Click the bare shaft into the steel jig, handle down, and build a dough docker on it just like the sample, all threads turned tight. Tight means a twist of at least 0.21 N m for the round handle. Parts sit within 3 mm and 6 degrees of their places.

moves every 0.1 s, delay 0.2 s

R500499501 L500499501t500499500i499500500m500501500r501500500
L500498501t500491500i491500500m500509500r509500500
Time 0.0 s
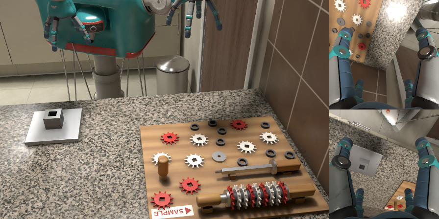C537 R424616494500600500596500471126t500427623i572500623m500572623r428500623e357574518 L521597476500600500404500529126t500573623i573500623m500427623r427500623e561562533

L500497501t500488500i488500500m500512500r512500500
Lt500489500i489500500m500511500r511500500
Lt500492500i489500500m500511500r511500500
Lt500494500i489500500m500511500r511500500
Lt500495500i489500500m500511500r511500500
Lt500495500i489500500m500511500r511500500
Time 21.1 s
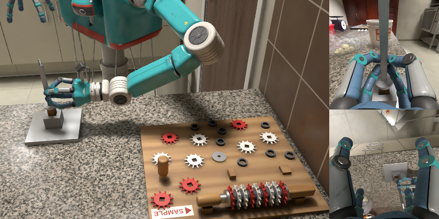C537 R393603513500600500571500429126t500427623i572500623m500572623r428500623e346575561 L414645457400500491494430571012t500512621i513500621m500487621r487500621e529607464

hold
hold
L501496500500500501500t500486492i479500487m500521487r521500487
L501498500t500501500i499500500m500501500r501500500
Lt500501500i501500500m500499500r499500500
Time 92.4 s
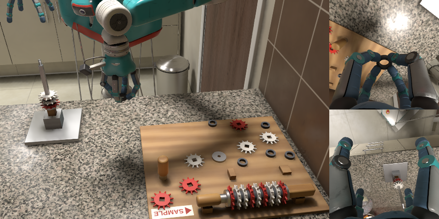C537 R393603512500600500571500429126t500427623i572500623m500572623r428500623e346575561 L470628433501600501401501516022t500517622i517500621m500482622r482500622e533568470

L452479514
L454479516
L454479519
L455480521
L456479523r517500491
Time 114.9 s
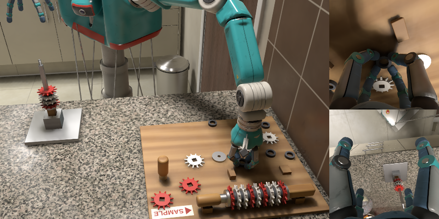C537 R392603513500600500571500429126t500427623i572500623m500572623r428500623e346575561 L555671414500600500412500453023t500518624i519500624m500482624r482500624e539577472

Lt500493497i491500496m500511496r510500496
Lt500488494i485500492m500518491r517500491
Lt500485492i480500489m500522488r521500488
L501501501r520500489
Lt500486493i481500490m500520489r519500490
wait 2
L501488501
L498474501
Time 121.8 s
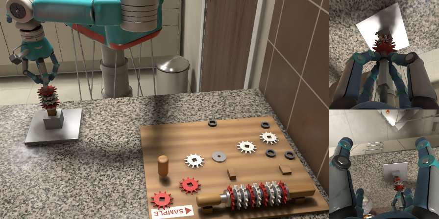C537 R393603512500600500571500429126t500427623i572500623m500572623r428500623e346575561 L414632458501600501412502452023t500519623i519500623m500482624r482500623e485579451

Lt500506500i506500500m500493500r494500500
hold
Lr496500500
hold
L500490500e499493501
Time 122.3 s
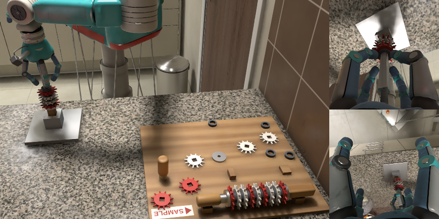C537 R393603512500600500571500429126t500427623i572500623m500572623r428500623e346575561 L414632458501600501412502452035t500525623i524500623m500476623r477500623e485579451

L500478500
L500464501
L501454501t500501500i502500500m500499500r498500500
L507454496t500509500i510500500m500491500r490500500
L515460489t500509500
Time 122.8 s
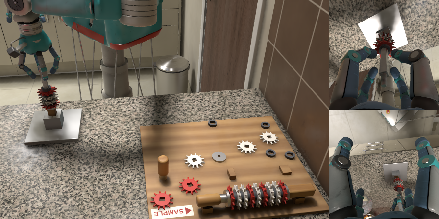C537 R393603512500600500571500429126t500427623i572500623m500572623r428500623e346575561 L414621458501600501412501452038t500526623i526500623m500474623r474500623e485573452

L525480482500499499500
L534503476t500503500i503500500
L539517473500499500500
L540520473
L541520475
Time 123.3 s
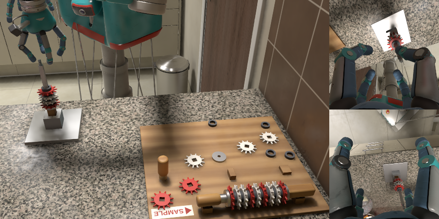C537 R392603513500600500571500429126t500427623i572500623m500572623r428500623e346575561 L424610450502600501412502452056t500535623i535500623m500466623r465500623e494570453

L542519476500499500500
L543519477
L544519479499499500500
L544519480499499500500
L544519481
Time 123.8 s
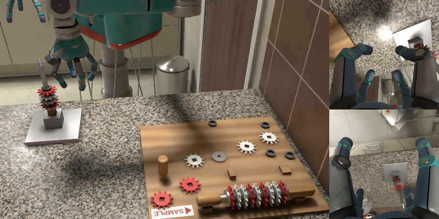C537 R393603512500600500571500429126t500427623i572500623m500572623r428500623e346575561 L446622436501600502413502450056t500535623i535500623m500465623r465500623e514573458

L545519482500499500500
L546519484
L546519485500499500500
L546519487
L547519488500499500500
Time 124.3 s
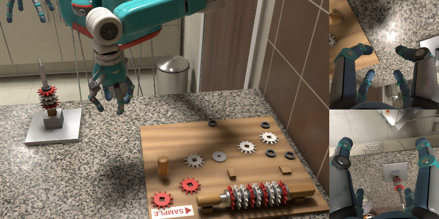C537 R393603512500600500571500429126t500427623i572500623m500572623r428500623e346575561 L471633426501600501414501449056t500535623i535500623m500465623r465500623e529571466

L547519489
L547518490499499500500
L547518492
L548519494500499500500
L549519495
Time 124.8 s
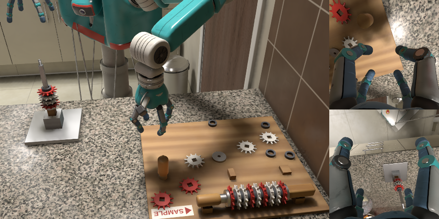C537 R393603512500600500571500429126t500427623i572500623m500572623r428500623e346575561 L496644419501600501415501447056t500535623i535500623m500465623r465500623e537569473

L541521496500499501500
L532524498
L520526500
L510525500
L503516500
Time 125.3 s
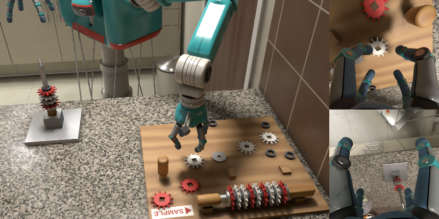C537 R393603513500600500571500429126t500427623i572500623m500572623r428500623e346575561 L519656416499600501416500446056t500535623i535500623m500465623r465500623e540568476

L501505501
hold
hold
L500499500
hold
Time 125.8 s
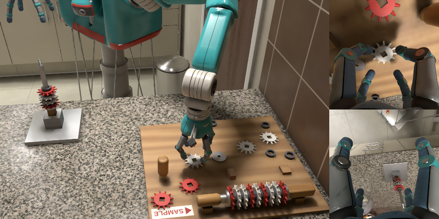C537 R393603513500600500571500429126t500427623i572500623m500572623r428500623e346575561 L522664416500600500416500446056t500535623i535500623m500465623r465500623e539571474

L500501501
L501507501500499500500
L501513501
L500513500499499499500
L500511500
L500509501
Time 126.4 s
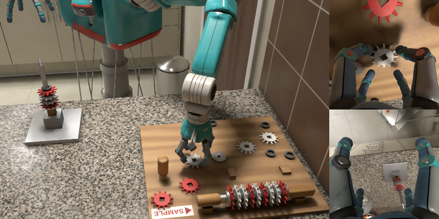C537 R393603512500600500571500429126t500427623i572500623m500572623r428500623e346575561 L522668416500600500417500445056t500535623i535500623m500465623r465500623e538573472

L501507501
hold
Lt500498500i498500500m500502500r502500500
Lt500490500i490500500m500511500r510500500
Lt500488500i488500500m500513500r512500500
Lt500487500i488500500m500513500r512500500
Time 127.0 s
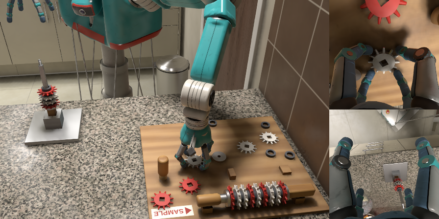C537 R393603513500600500571500429126t500427623i572500623m500572623r428500623e346575561 L521671416501600500417500445056t500535623i535500623m500465623r465500623e537575471

Lt500494500i494500500m500506500r505500500
Lt500494499i494500499m500506499r506500499
Lt500496498i496500498r503500499
Lt500490496i488500495m500513495r511500496
Lt500485494i481500492m500521491r518500493
Lt500483492i478500490m500524488r522500490
Lt500484493r520500491
Lm500522490
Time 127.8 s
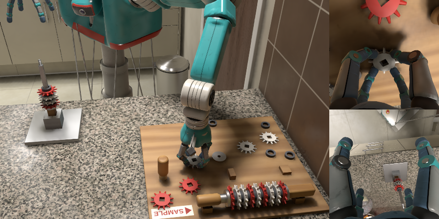C537 R393603513500600500571500429126t500427623i572500623m500572623r428500623e346575561 L522671416501600500417500445034t500523623i524500623m500476623r476500623e537575471

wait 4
L500489500
L498475500
L488464499
L476460498500501500500
L464465497500502500500
L456473497500502500500
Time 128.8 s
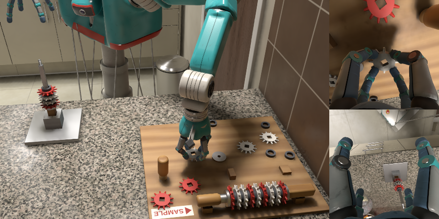C537 R393603513500600500571500429126t500427623i572500623m500572623r428500623e346575561 L519663416501600500417500445034t500523623i523500623m500476623r476500623e539571474

L451476498501502500500
L451477500501502500500
L452477502500503500500
L453477505500503500500
L452477507500502500500
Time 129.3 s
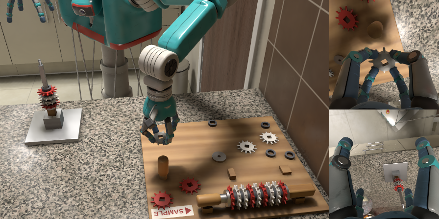C537 R393603513500600500571500429126t500427623i572500623m500572623r428500623e346575561 L496647415501600500414501448034t500523623i523500623m500476623r476500623e535572470

L452477509500502500500
L453478512500503500500
L454478515
L454477517500502500500e476501487
L455477519500503500500e475500488
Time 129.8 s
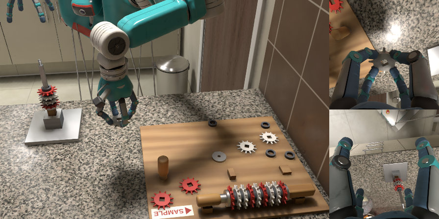C537 R393603512500600500571500429126t500427623i572500623m500572623r428500623e346575561 L467634419501600500412501453034t500523623i523500623m500476623r476500623e523576461

L456478522e474499489
L457478524501502500500
L460477526501503500500
L461477528
L462477530500502500500
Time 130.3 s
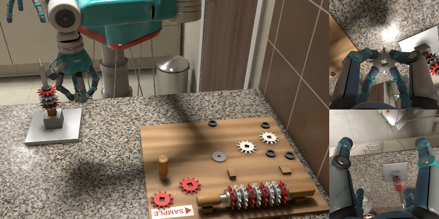C537 R393603512500600500571500429126t500427623i572500623m500572623r428500623e346575561 L445624429502600501410502456034t500523623i523500623m500476623r476500623e511575456

L463477531500503500500
L464476533500503500500
L467477534500502500500
L472483531500502501500
L478492525500502501500
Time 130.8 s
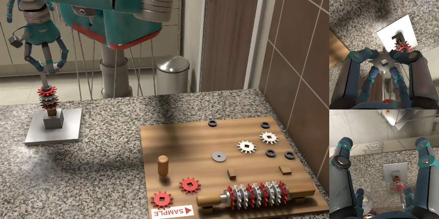C537 R393603512500600500571500429126t500427623i572500623m500572623r428500623e346575561 L422610448502600501408502461034t500523623i523500623m500476623r476500623e489572452

L487504516
L494512508
L499510503
hold
hold
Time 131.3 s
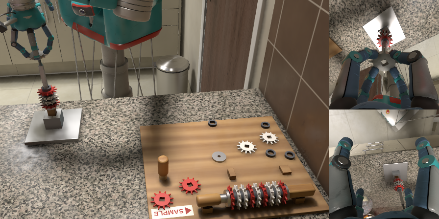C537 R392603513500600500571500429126t500427623i572500623m500572623r428500623e346575561 L413610457502600501407502463034t500523623i523500623m500476623r476500623e482573452

hold
L502504502500500499500
L503508504500500498500
L502509503
L501508502e500500500
